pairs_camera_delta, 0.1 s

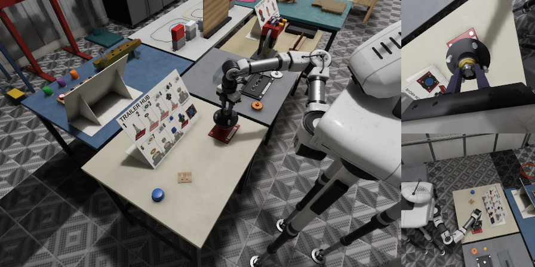R 129 -121 1114, 1 63 77, 69 56 -47, 30. Base. Camera 944, 0 -64 -77

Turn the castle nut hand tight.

position x=-1 y=-1 z=+0 rotation rx=+0.0 ry=+0.4 rz=+0.8 grip=+15 | base forward=+0 left=+0 turn_left=+0.0
